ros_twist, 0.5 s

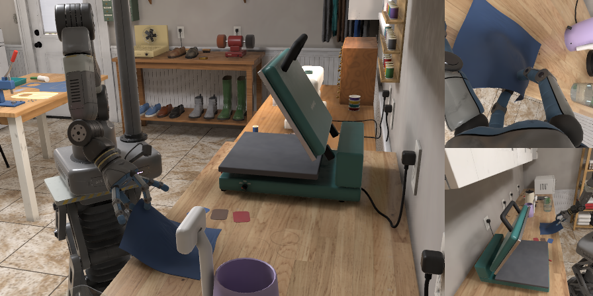R 414 8 101, 63 35 -69, 53 -84 6, 126, tips 0 -98 105, 5 0 120, 0 81 119, -9 0 123. Camera 1377 -312 605, -82 45 -34, 49 87 -3

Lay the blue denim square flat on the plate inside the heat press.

twist: {linear: {x: 0.020, y: 0.041, z: 0.094}, angular: {x: -0.29, y: 0.17, z: 0.24}}
gripper: {position: 0.126}
thumb: {thumb_x: 0.000, thumb_y: 0.000, thumb_z: 0.000}
index: {index_x: 0.000, index_y: 0.000, index_z: 0.000}
middle: {middle_x: 0.000, middle_y: 0.000, middle_z: 0.000}
ring: {ring_x: 0.000, ring_y: 0.000, ring_z: 0.000}
